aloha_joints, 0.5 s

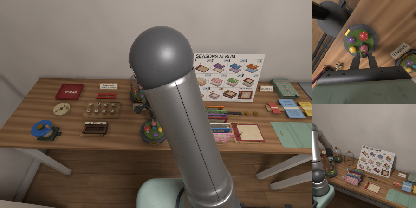R joints -45 30 -27 122 24 33 46, 430 161 119, 0 0 -100, 70 71 0, 24. Torso joints 562. Base. Head 0 52. Camera 8 150 767, 62 0 -78, 0 -100 0
[-0.787, 0.519, -0.467, 2.135, 0.421, 0.577, 0.796, 0.22, 0.562, 0.000, 0.000, 0.000, 0.000, 0.900]

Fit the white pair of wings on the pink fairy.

[-0.785, 0.417, -0.501, 2.148, 0.327, 0.649, 0.736, 0.58, 0.562, 0.000, 0.000, 0.000, -0.002, 0.900]
